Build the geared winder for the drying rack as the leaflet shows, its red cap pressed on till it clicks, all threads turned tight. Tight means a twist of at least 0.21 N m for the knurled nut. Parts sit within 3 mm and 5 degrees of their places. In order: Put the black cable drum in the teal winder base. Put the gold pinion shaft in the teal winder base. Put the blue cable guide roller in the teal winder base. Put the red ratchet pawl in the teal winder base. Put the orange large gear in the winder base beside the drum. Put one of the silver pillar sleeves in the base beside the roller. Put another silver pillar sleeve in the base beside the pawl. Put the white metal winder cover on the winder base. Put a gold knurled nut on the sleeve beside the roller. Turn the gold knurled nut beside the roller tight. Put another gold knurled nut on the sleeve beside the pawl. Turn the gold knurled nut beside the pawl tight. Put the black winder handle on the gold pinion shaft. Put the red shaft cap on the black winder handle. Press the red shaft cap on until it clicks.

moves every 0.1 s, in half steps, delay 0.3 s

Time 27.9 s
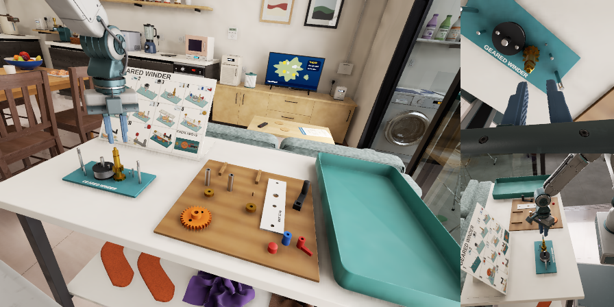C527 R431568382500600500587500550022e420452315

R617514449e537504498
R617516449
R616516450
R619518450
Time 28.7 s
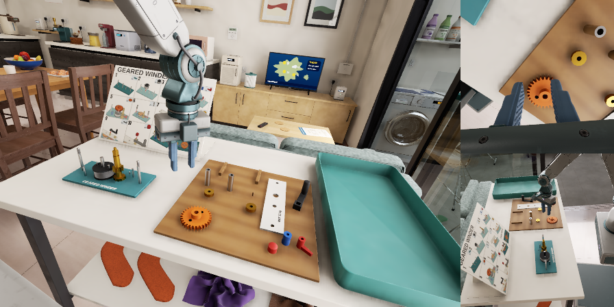C527 R479573362499600500587500550032e438453313

R615526452
R613526451
R609526453
R601526457
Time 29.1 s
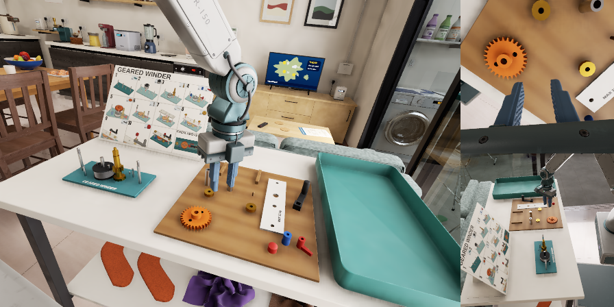C527 R503578352499600500587500550032e452458314

R586526463
R570526471e546534502
R553524477
R537522485
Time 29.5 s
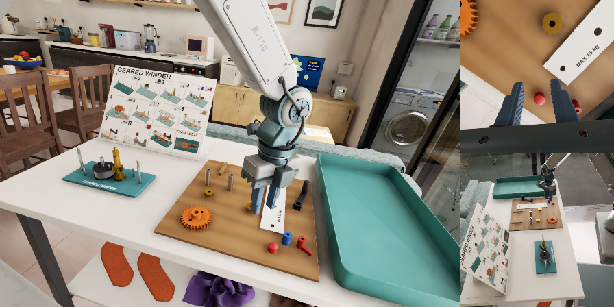C527 R525584343499600500587501550032e467466313

R520516490
hold
R502500501
hold
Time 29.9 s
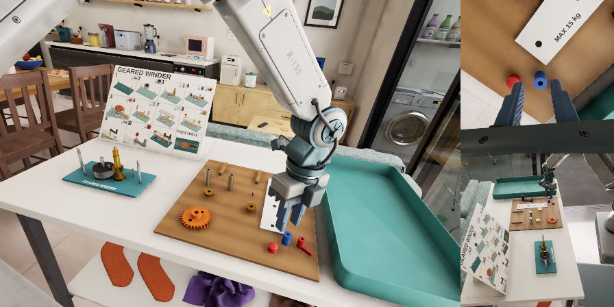C527 R537589338499600500587500550032e475472313

hold
R498514499
R498528499
R500538500
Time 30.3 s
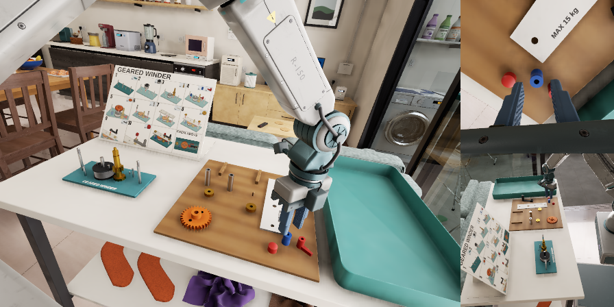C527 R538590337500600500587500550032e476473313

R499538502
R499530502
R500520500
R500510500
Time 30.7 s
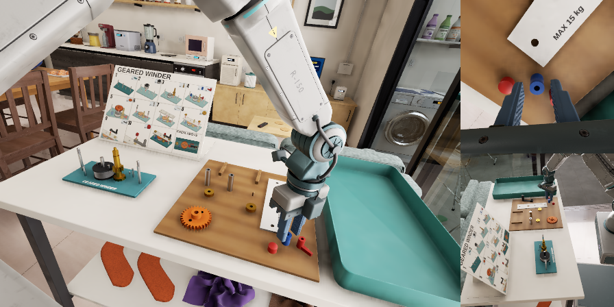C527 R538596337500600500587500550032e478475314

hold
hold
R500500500500500500477
hold
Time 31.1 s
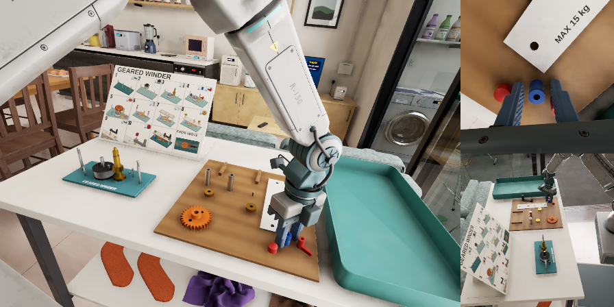C527 R538599337500600500587500550032e480478315

hold
hold
hold
hold
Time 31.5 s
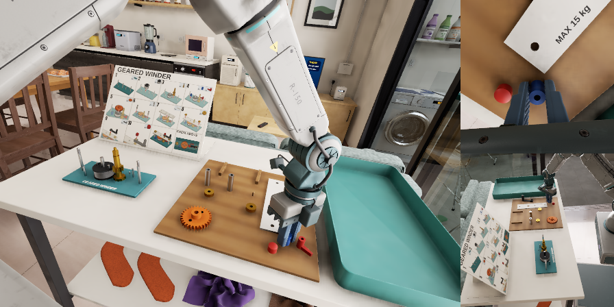C527 R538599337500600500587500550017e480478315

R500482500
R496466499
R473460499500496500500
R446468499500492500500
R413474502500486500500
R389476501500482500500
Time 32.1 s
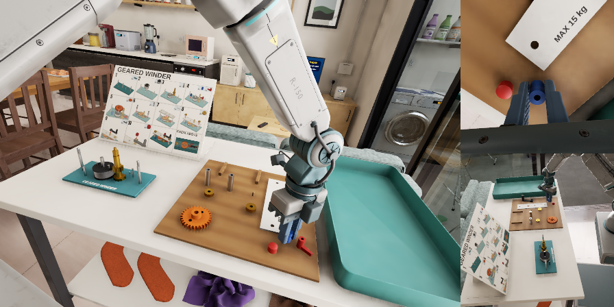C527 R538596337500600500587500550017e479476314

R374478504500480500500
R370480509499478502500
R371484514499478502500e422458493
R371486517499478502500
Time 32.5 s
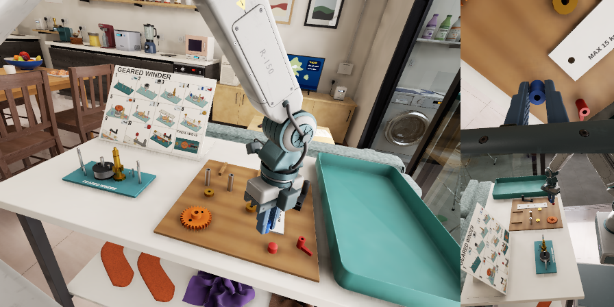C527 R522590337500600501582499557017e468466311

R370488522500478500500
R371488527500478500500
R373490534499478502500
R375492538499478502500
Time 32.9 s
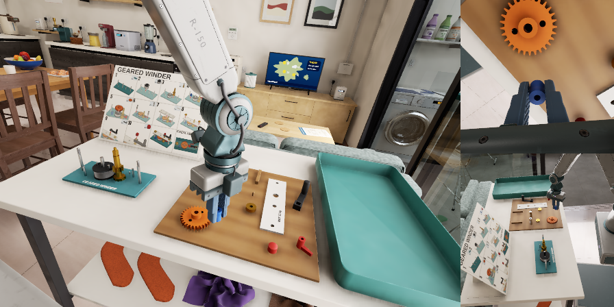C527 R495586339500600500572500570017e452456309

R377494542499478502500
R379494546500478500500
R379494553502478501500
R381496557502478501500
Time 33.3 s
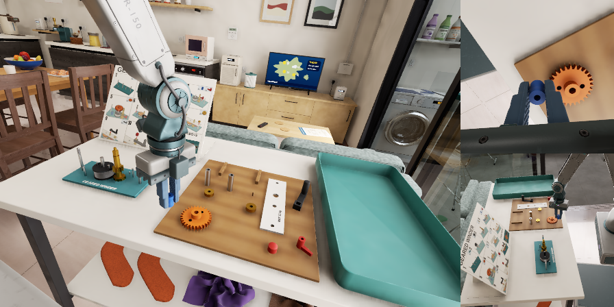C527 R468584346500600500560500580017e439451308

R383498561499478502500
R386500564499478502500e453510535
R390500572502478501500
R393504571502478501500
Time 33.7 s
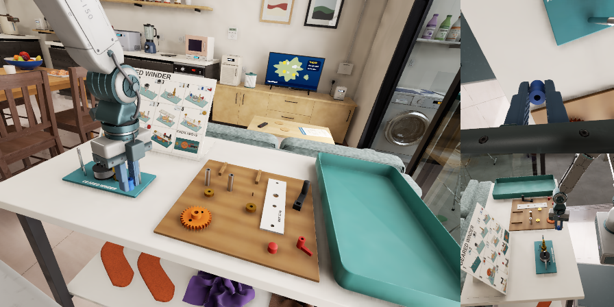C527 R443583356500600500547500588017e429450310

R403508571500480500500
R413510567500482500500
R428512558502486501500
R442516546502488501500
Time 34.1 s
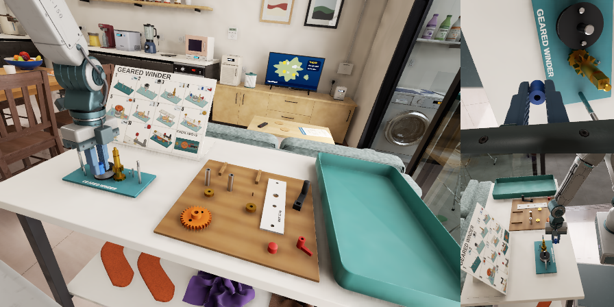C527 R420583370500600500532500595017e420453317

R462520534502492501500
R476522522
R490514510500498500500
hold
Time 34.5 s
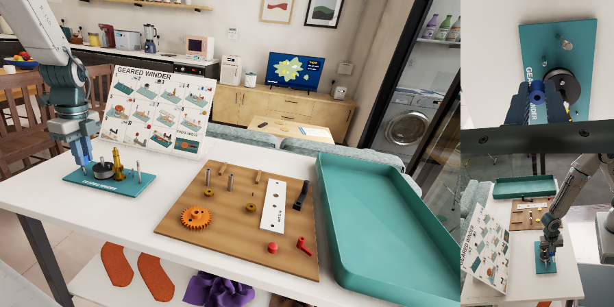C527 R404586382500600500521500598017e413459326

hold
hold
hold
R500500500
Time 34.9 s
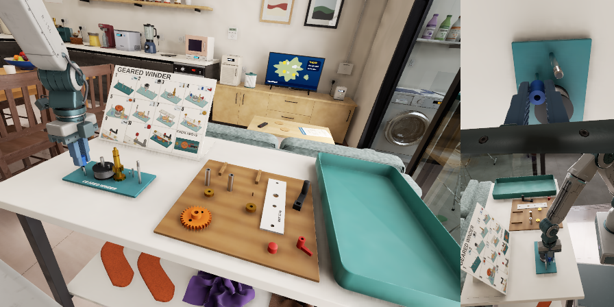C527 R401589385500600500519500598017e412462330

R500502500
hold
R500504500
R500506500
R500508500
R500508500
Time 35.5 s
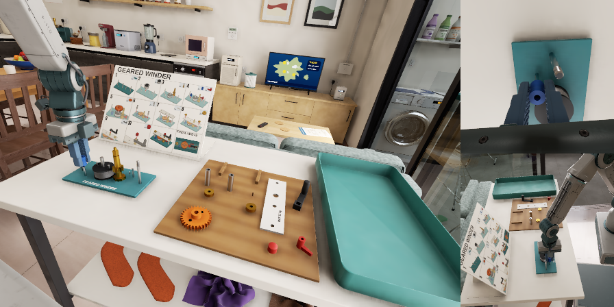C527 R401589385500600500519500598017e412462330

R500510500
R500510500
R500510500
R500510500
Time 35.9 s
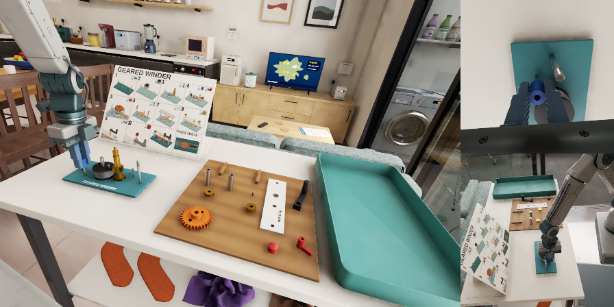C527 R401591385500600500519500598017e412462331

R500512500
R500512500
R500510500
R500510500
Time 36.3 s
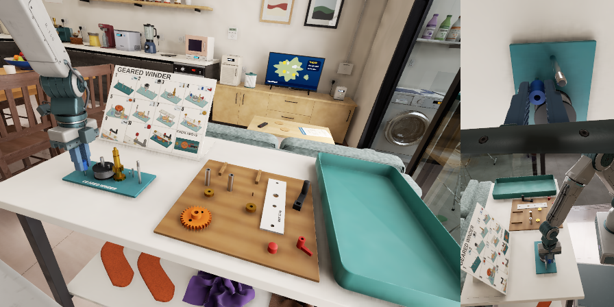C527 R401593385500600500519500598017e412464333

R500510500
R500510500
R500510500
R500510500
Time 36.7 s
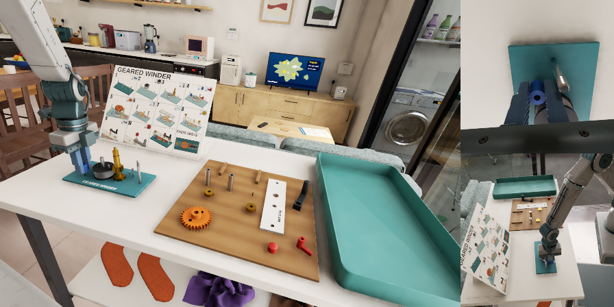C527 R401596385500600500519500598017e411465334

R500510500
R500510500
hold
hold
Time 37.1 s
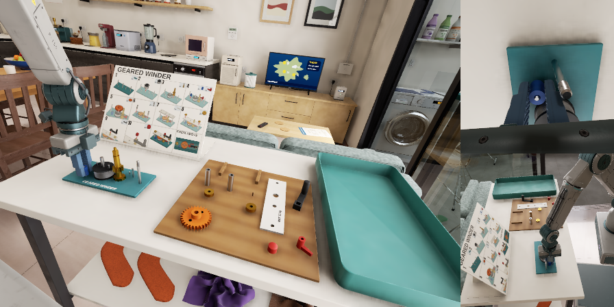C527 R401598385500600500519500598017e411466335

R500500500
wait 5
R501500498500500500510
R501500498500500500507
hold
hold
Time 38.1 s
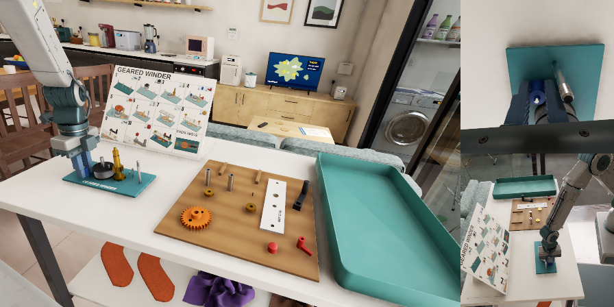C527 R401599385500600500519500598017e411467336

R500488500
R500464500
R501440498
R506430495
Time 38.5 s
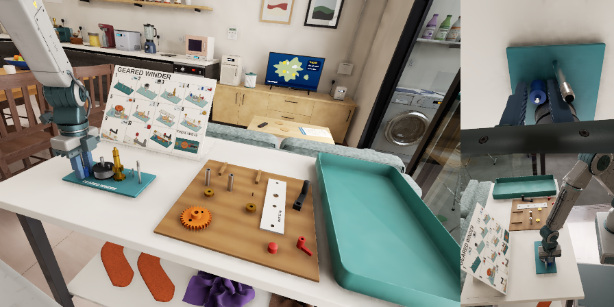C527 R401599384500600500519500598024e411467336

R523434483500502500500
R550446460500506500500
R576458440500510500500
R596470427500512500500
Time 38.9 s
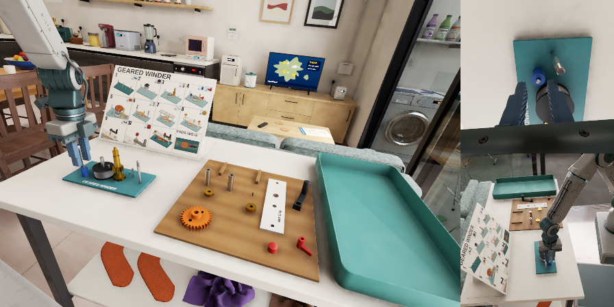C527 R401587384500600500519500598024e412461329

R606482425500512500500
R610488425499512502500
R612492429499512502505
R615496432498512499500
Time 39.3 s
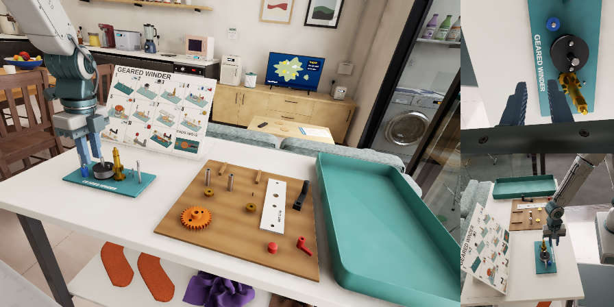C527 R418579372500600501526500597024e419453316

R617500436498512499500
R618502442498512499500
R620502446500514500500
R622504450501514498500
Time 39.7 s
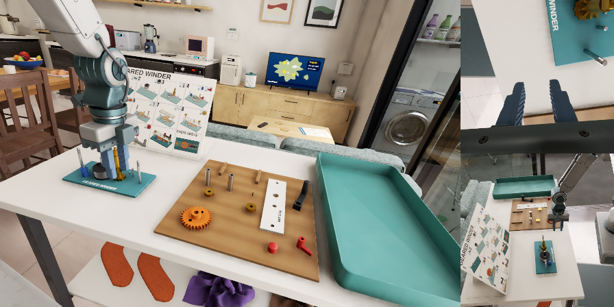C527 R442577357500600500534500594029e427449306

R626506453501514498500
R627508459498512499500e549514512
R628510462498512499500
R627510469498512499500
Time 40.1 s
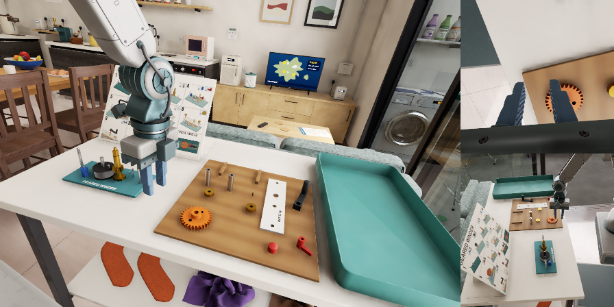C527 R467578346500600501543500590029e436448302

R629512470500514500500
R631514477500514500500
R631516480501512498500
R631516484500512497500
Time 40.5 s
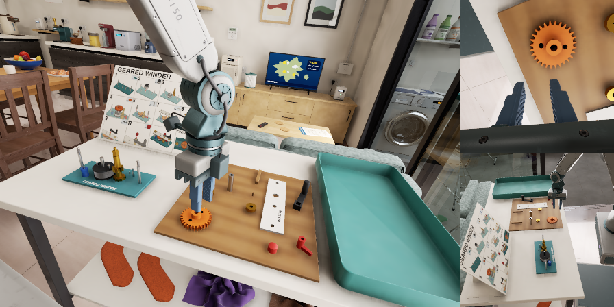C527 R493580339500600500551500586029e447452304

R627518489500512497500
R618518494500510500500
R604518496500510500500e561554516
R587518498501508498500
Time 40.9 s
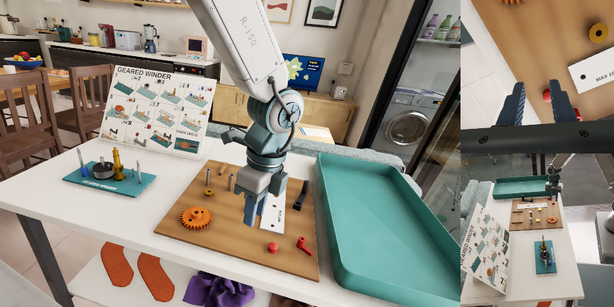C527 R520583335500600500559500581029e463460307

R566518503501506498500
R546518502500504500500
R527516501
R510508500
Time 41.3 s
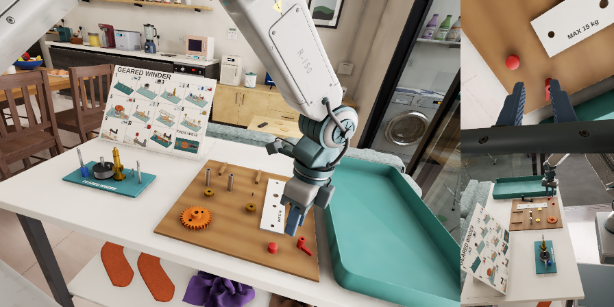C527 R541587335500600500564500577029e476471310

R503500500
hold
hold
R499514502
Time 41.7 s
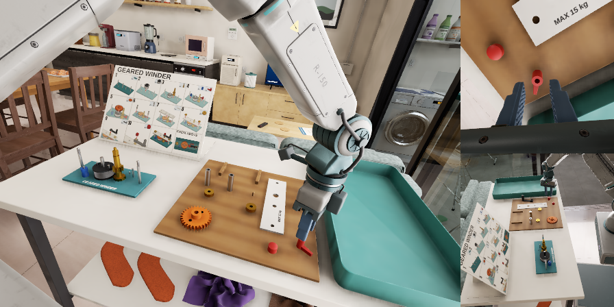C527 R546590335499600500565500576029e481476311

R499526502
R499534502
R500530500
R498524499
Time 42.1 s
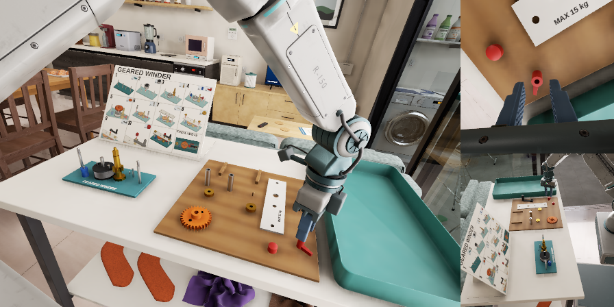C527 R546591335499600500565500576029e481477311

R500518500
hold
R500502500
R500500500501502498478
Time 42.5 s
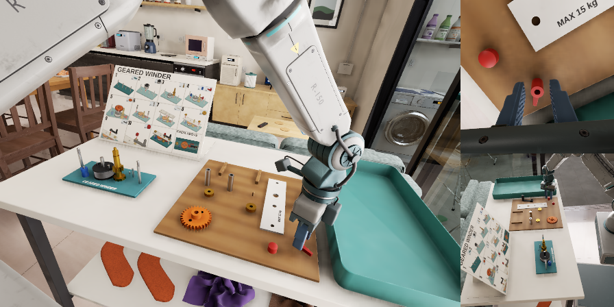C527 R546597335499600500565500576029e484480312

hold
R500500500500500500500
hold
hold
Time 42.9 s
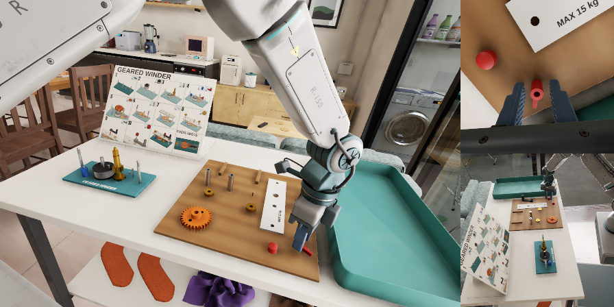C527 R546598335500600501565500576017e484480312

hold
R489484504500506500500
R476470512500516500500
R448458525500532500500
R421460538500548500500
R398460548500562500500
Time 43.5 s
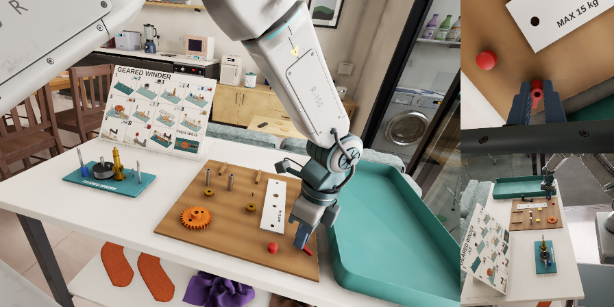C527 R545597336500600500566500575014e483480312

R386460554499570502500e404454540
R381464557499574502500
R381466560499576502500
R381470557499576502500
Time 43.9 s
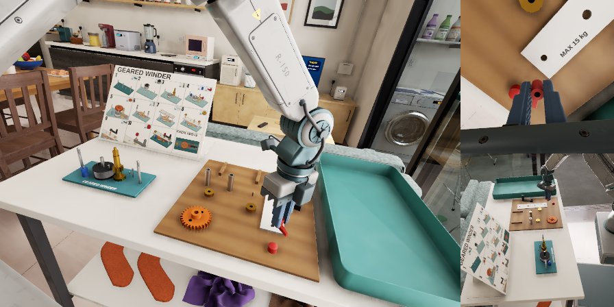C527 R530589343500600501586499551014e471470316

R381472557499576502500
R381474557500576500500
R379476559500578500500e405482513
R379478559500578500500e406488511
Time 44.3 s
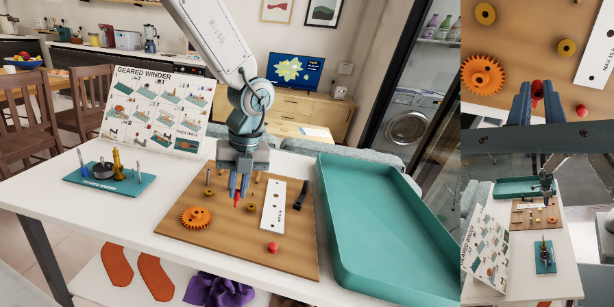C527 R506582354500600500600500500014e450462322

R378482560500576500500e410494509
R379486559500576500500e412498506
R379488559502578501500e414504507
R379494559502578501500
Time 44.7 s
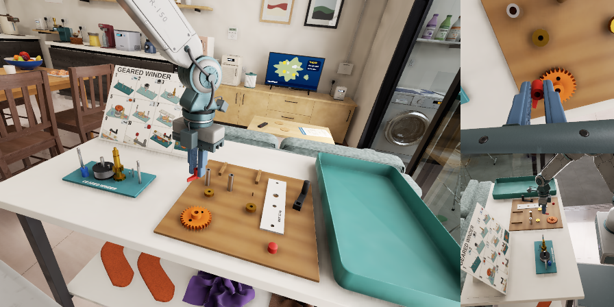C527 R481577366501600500585499448014e430458325

R382500558500574500500
R393510551499568502500
R409520544500560500500
R436536531502542501500
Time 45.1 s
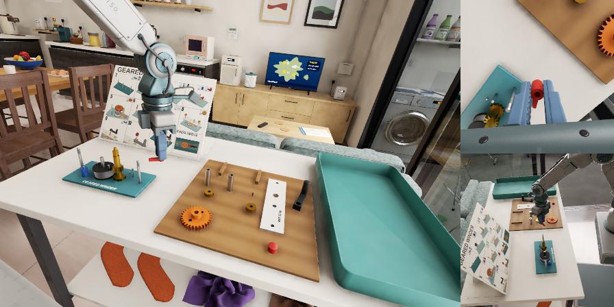C527 R456574378501600500545500411014e412459326

R460548520502526501500
R483548509
R495538504500504500500
R501522498
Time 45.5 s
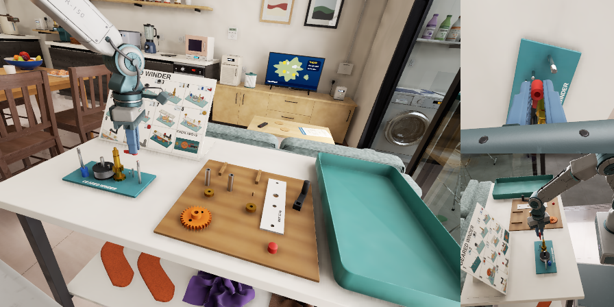C527 R437578387501600500506500400014e399464330

hold
hold
R500498500
hold
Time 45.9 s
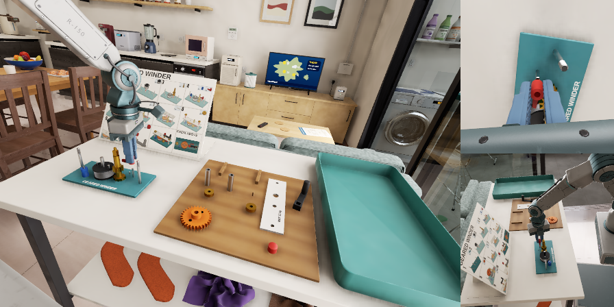C527 R434586388500600500500500400014e398468334

hold
R500502500
R500504500
R500506500
R500506500
R500508500
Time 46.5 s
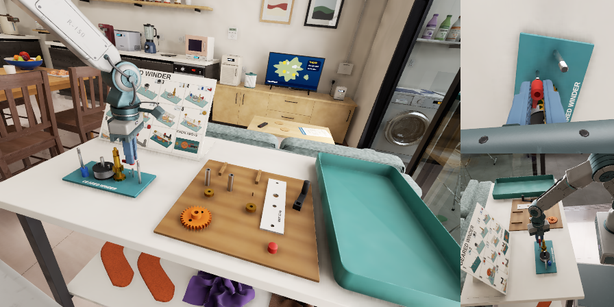C527 R434586388500600500500500400014e398468334

R501508498
R501508498
R500506500
R500508500
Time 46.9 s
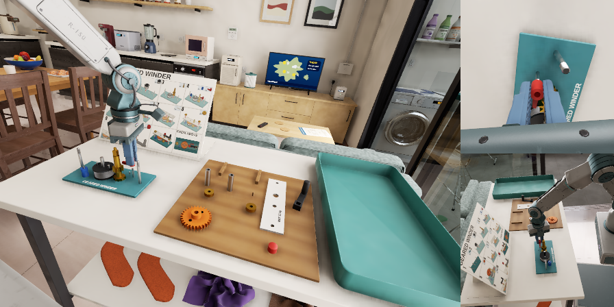C527 R434588388500600500500500400014e398468335

R500508500
R500510500
R500512500
R500512500
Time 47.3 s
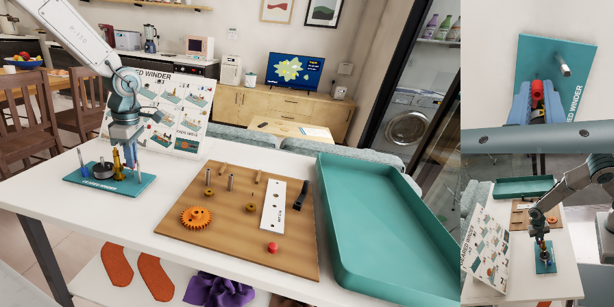C527 R434590388500600500500500400014e398469336

R500512500
R500512500
R500512500
R500510500
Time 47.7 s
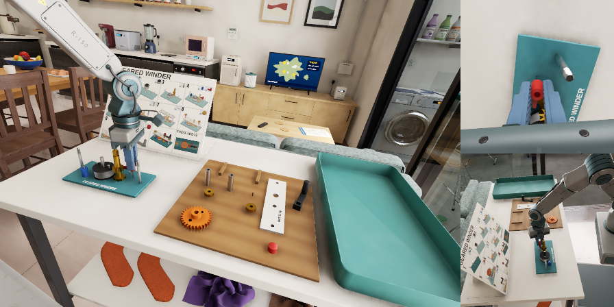C527 R434592388500600500500500400014e398470337

R500510500e495508506
R500512500
R500512500
R500512500
